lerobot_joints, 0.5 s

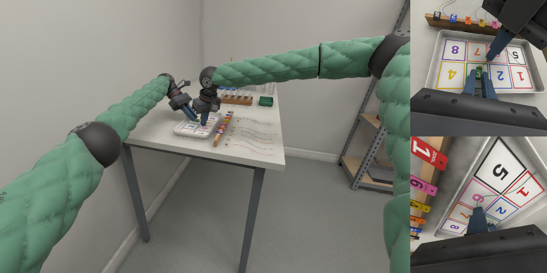R joints -53 132 53 101 101 -64 38, 844 -305 19, 28 4 -96, -15 99 0, 0. L joints 91 -14 -70 22 118 -106 85, 909 -281 24, -55 -47 -69, -65 76 0, 14. Torso joints 356. Camera 148 -39 343, 82 -32 -47, -37 -93 0
{"right_j1.pos": -53.3, "right_j2.pos": 132.5, "right_j3.pos": 52.9, "right_j4.pos": 101.2, "right_j5.pos": 101.4, "right_j6.pos": -64.5, "right_j7.pos": 38.2, "right_grip.pos": 0, "left_j1.pos": 90.8, "left_j2.pos": -14.3, "left_j3.pos": -70.5, "left_j4.pos": 21.5, "left_j5.pos": 118.3, "left_j6.pos": -105.6, "left_j7.pos": 85.0, "left_grip.pos": 13, "t1.pos": 356.0}

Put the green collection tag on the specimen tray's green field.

{"right_j1.pos": -53.3, "right_j2.pos": 132.5, "right_j3.pos": 52.9, "right_j4.pos": 101.1, "right_j5.pos": 101.5, "right_j6.pos": -64.5, "right_j7.pos": 38.1, "right_grip.pos": 11, "left_j1.pos": 90.8, "left_j2.pos": -14.3, "left_j3.pos": -70.4, "left_j4.pos": 21.6, "left_j5.pos": 118.3, "left_j6.pos": -105.7, "left_j7.pos": 85.2, "left_grip.pos": 26, "t1.pos": 356.0}
